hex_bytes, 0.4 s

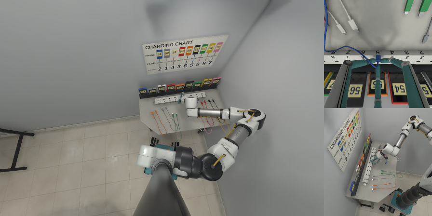R 178 1029 493, -8 86 51, -92 -26 29, 14, tips 0 -14 199, 12 8 199, -10 6 197. Base. Camera 1093, 0 93 36, 100 0 0

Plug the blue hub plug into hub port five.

7B682377E8848E8803FFA8008008007FA7F27FF800800800800800800
